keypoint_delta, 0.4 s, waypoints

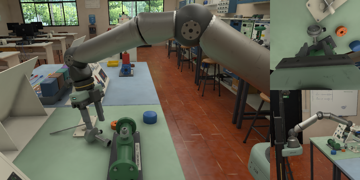R -145 339 593, 20 97 -12, 50 0 86, 52. Camera 428, -1 36 93, 100 2 0

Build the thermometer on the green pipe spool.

R503516497509501514493501488
